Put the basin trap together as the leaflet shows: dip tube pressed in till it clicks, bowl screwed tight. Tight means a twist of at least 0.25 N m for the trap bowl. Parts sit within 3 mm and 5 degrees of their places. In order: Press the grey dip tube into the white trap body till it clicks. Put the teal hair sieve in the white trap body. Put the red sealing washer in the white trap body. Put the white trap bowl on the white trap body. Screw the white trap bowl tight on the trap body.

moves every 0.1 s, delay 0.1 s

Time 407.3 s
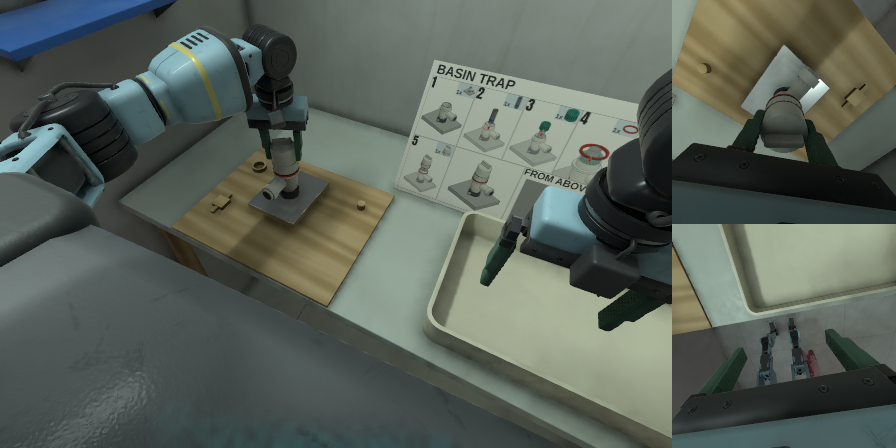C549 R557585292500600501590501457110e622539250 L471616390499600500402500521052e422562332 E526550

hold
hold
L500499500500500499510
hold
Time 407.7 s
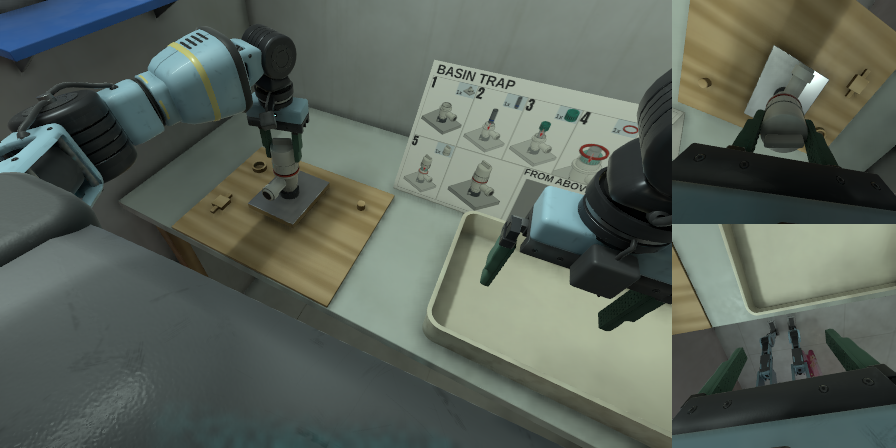C549 R557585292500600501590501457110e622539250 L471616390500600500403500525053e422562332 E526550

L500500500
hold
L500501500500488500500e500497500
L500500500500467500500
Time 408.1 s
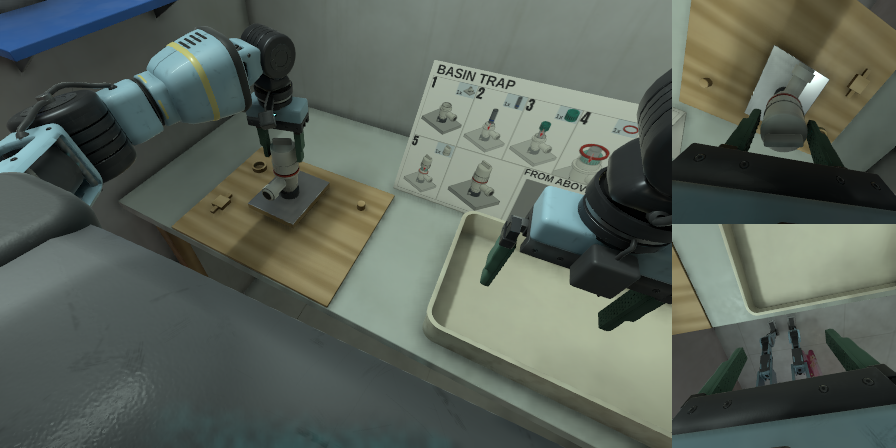C549 R557585292500600501590500457110e622539250 L471616390500600500403500523062e422561332 E526550

L500499501500452500500
L500501500500448500500
L500500500500448500500
L500500500499448500500
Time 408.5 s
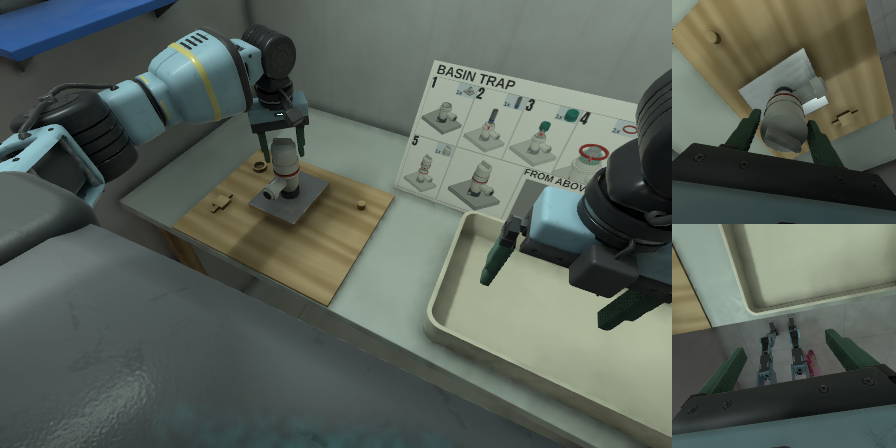C549 R557585292500600500590500457110e622539250 L472616391500600500411500454062e422563332 E526550

L500501499499448500500e500501500
L501500500500448500500
L500499500500448500500
L500500500500448499500
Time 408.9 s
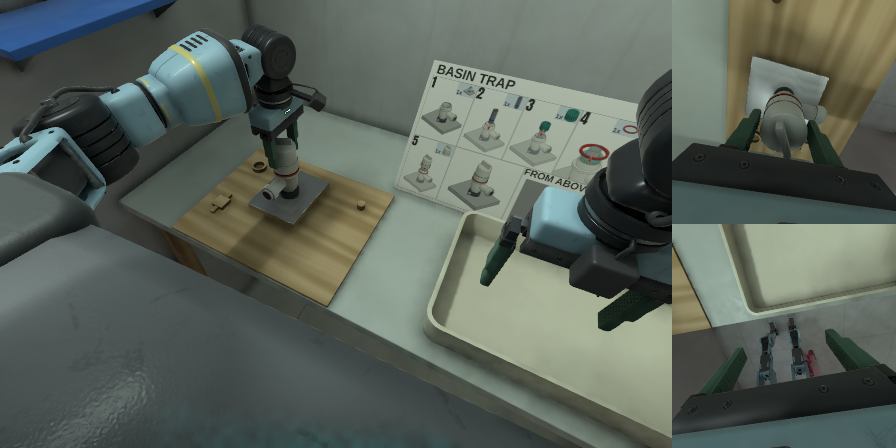C549 R557585292500600500590500457110e622539250 L471616391500600500471500404062e422563332 E526550

L500501500500448500500
L500500500500448500500
L501500500500448499500e500501500
L500500500500448500500
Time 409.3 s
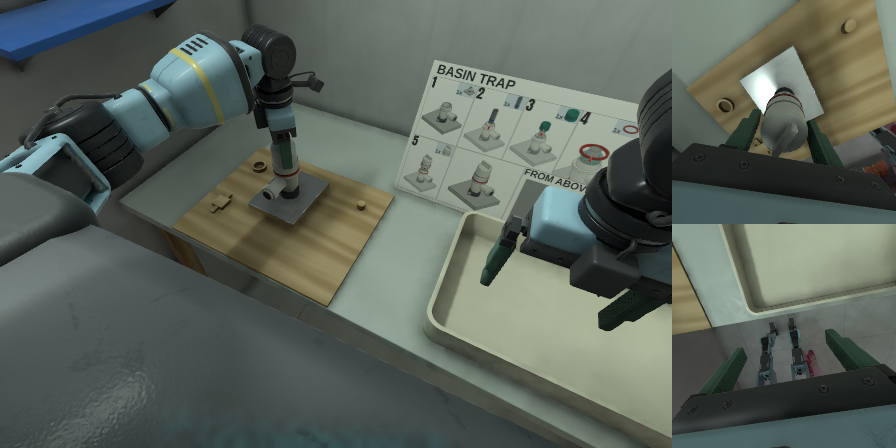C549 R557585292500600501590501457110e622539250 L471616391500600500548500412062e422565331 E526550

L500500500499447500500
L500500500499448499500
L500500500500448500500
L500500500500448500500
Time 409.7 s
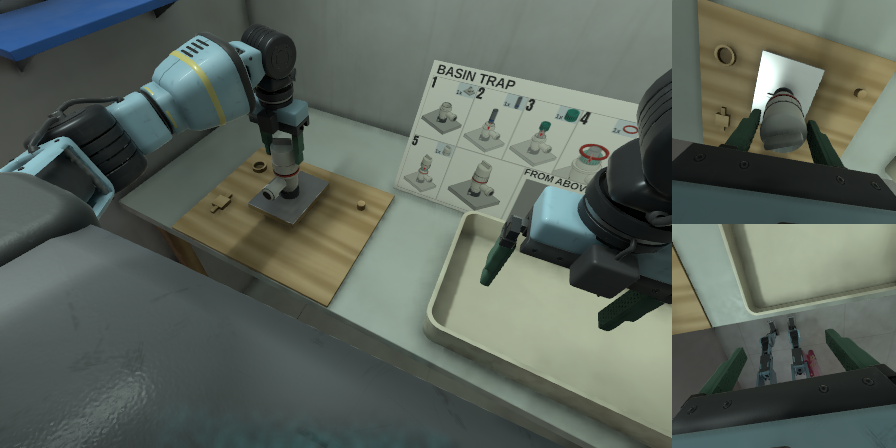C549 R557585292500600501590500457110e622539250 L471616391500600500596500473062e423567331 E526550

L500500500500448499500e500502499
L500500500500448500500
L500500500500448500500
L500501499499448500500
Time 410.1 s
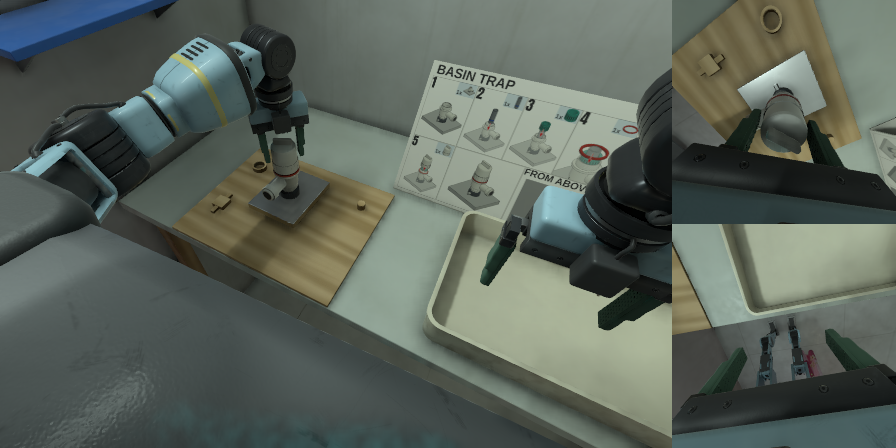C549 R557585293500600501590500457110e622539250 L472616391500600500586500550062e424569331 E526550

L500500500500448499500
L500500500500448499500e500503500
L500500500499448500500
L500500500500448500500
